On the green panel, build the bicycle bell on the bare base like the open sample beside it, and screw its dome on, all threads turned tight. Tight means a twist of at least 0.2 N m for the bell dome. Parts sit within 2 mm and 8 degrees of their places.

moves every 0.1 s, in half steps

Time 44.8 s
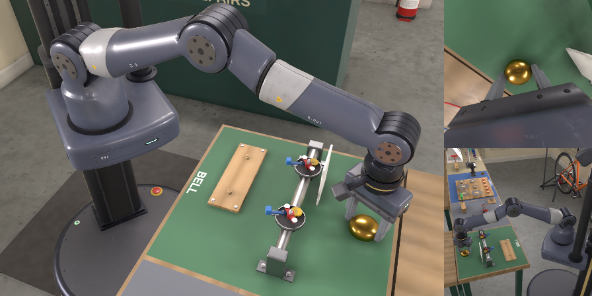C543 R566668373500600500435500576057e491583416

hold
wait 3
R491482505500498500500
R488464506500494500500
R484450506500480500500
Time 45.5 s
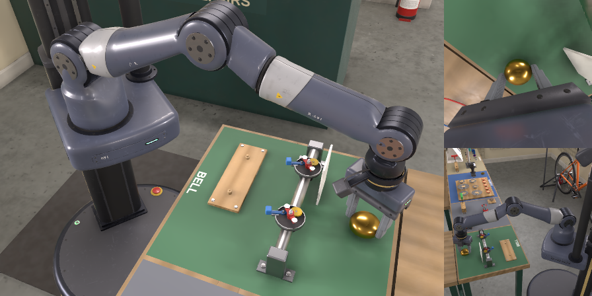C543 R565664373500600500433500574057e490581416

R477444507498466499500
R464436510498456499500
R451434510500448500500
R439442511500446500500
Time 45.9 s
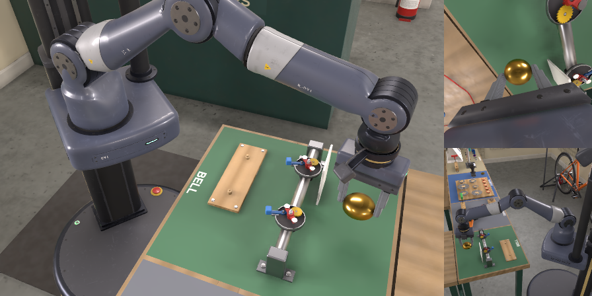C543 R559651374500600500413500549057e484568418

R430452513500446500500
R422462516500444500500
R420476515500446500500
R417488516500446500500
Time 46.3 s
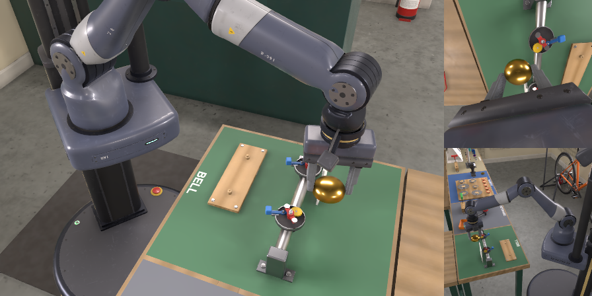C543 R544642377500600500400500509057e472552422

R417496516500448500500
R424504515500452500500
R436508514500458500500
R451510510499468502500
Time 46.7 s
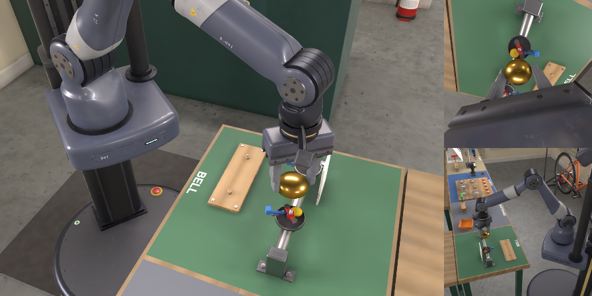C543 R528643379501600500404501473057e462543426

R465510508499478502500
R480506504500488500500
R492502503
hold
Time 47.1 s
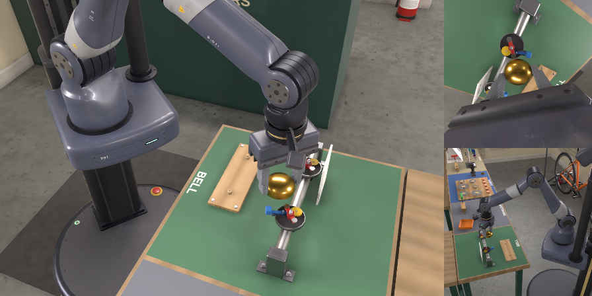C543 R524644380500600500407500463057e460541426

hold
R504502482
R510504465
R514506458
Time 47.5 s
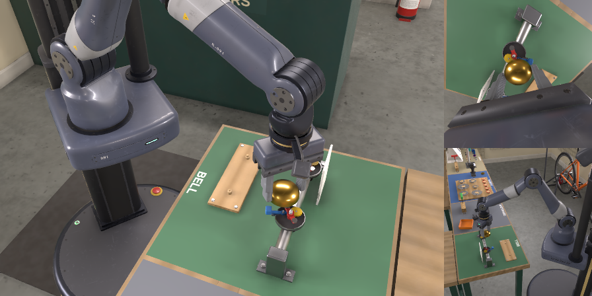C543 R526645375500600500407500463057e461543424

R511504463
R507506472
R505510480
R503514490
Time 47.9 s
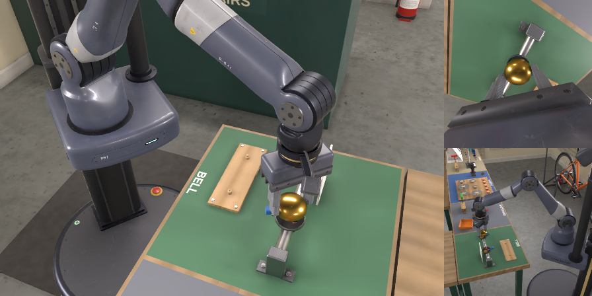C543 R528647369500600500407500463057e464547419

R500516496
R498514499
R496512503
R496510503
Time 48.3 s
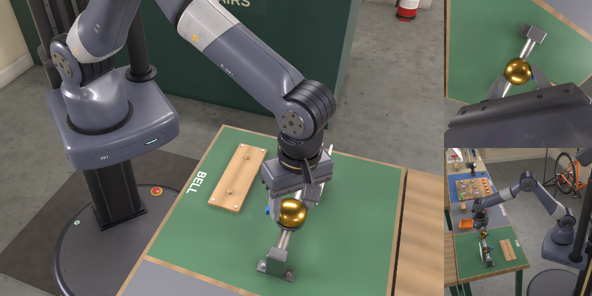C543 R528650368500600500407500463057e465549418

R498508504
hold
hold
R497506501499500497505
R497506501501508498500
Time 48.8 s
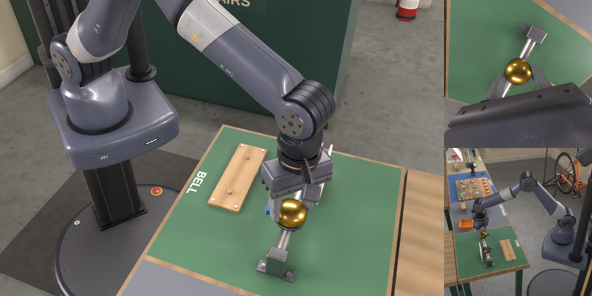C543 R528650368500600500407500464058e466549418

R497506501501544498500
R497504501500584500500
R497504501500602500500
R497504501500608500500
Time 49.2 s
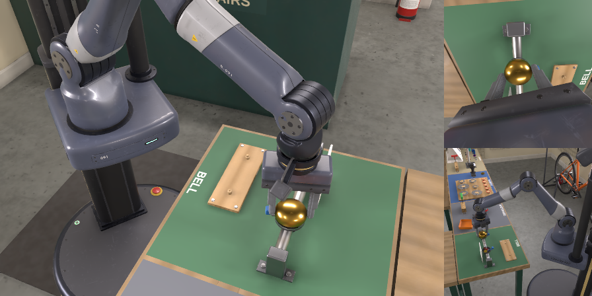C543 R528650368500600500403500524058e465549418

R499504502500608500500
R499504502500606500500
R499504502501606498500
R500504500501606498500
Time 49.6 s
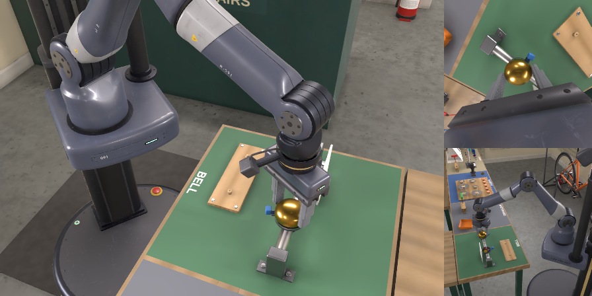C543 R528650369500600500449500586058e465549418

R500504500501606498500
R500504500500606500500
R500504500498606499500
R501504498499606497500
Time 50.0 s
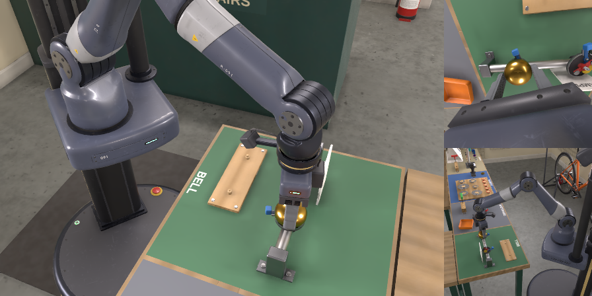C543 R528650369499600500526500597058e466549418

R501504498499608497500
R501504498498608499500
R501504498498606499500
R499504497498606499500
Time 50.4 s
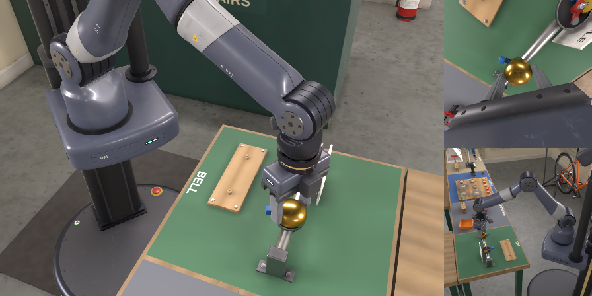C543 R528650369499600501587500549058e466549418

R499502497499608497500
R499502497498608499500
R499502497498606499500
R497502496498608499500
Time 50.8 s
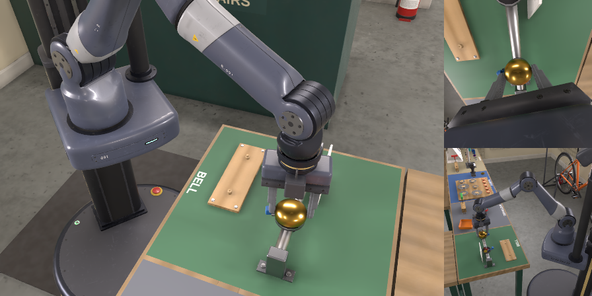C543 R528650369500600500596500472058e466549418

R497502496498606499500
R497502496498606499500
R497502496500606500500
R497502496500606500500
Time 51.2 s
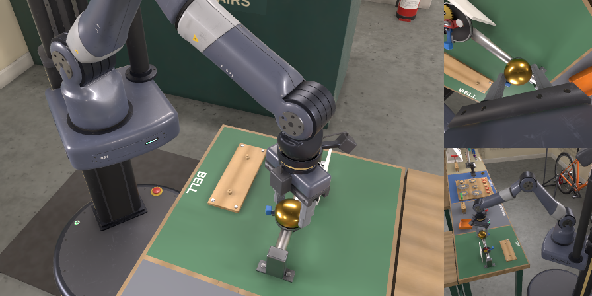C543 R528650369500600500547500412058e466549418

R496502498500608500500
R496502498500608500500
R496502498500606500500
R496502498500600500500
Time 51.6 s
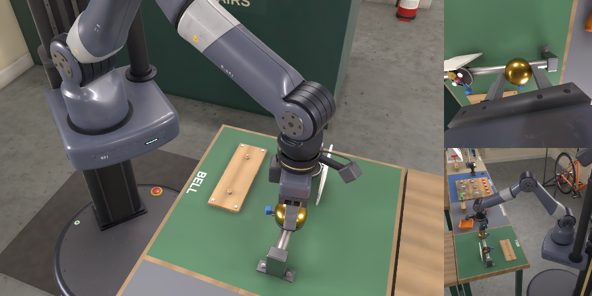C543 R528650369500600500470500405058e466549418

R496498498500562500500
R496494500
R496492500
hold
hold
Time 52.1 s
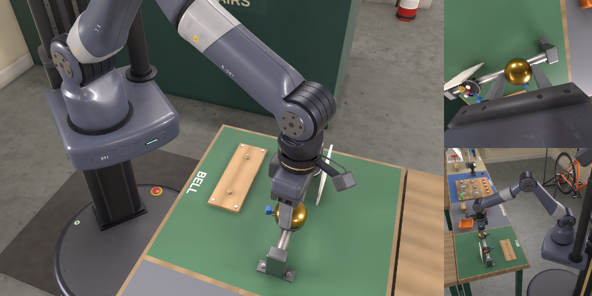C543 R528650369500600500454500411058e466549418

R496492500498500499512
hold
hold
R497502501
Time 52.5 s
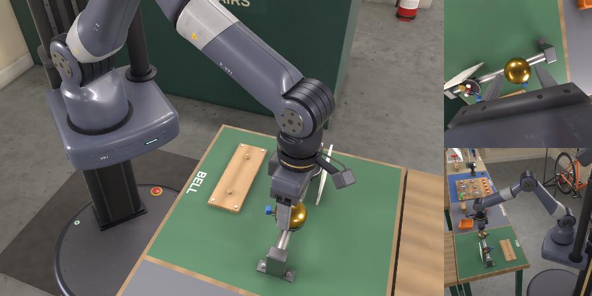C543 R528649368500600499454500411070e465548419

R497504501
R496508503
R496508505501476498500
R496504503500432500500
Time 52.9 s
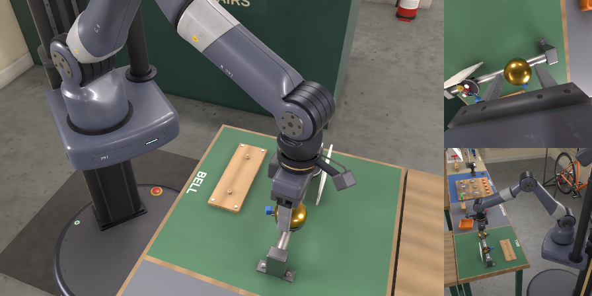C543 R528650369500600500460500408070e465549418

R496500500500400500500
R496502503500392500500
R496500503498390499500
R496500503498390499500
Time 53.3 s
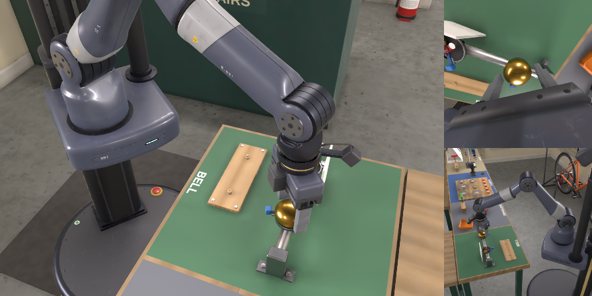C543 R528650368500600500537500407070e466549418

R496500503500388500500
R497500501500390500500
R497500501498390499500
R495500502498390499500
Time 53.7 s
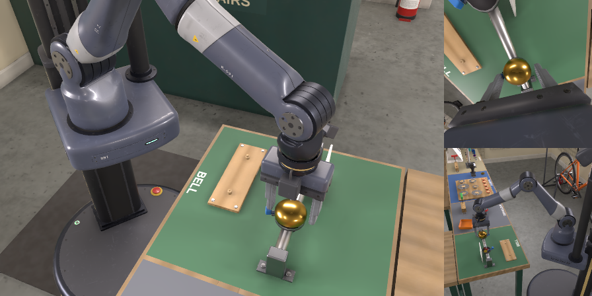C543 R528650368500600500594500466070e466549418

R496500503500392500500
R497500501500390500500
R497502501500388500500
R495500502498390499500
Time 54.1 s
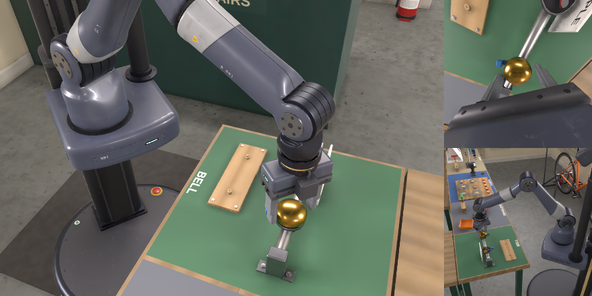C543 R528650368500600500588500547070e466549418

R495500502498392499500
R496500503500390500500
R497500501500390500500
R497500501498388499500
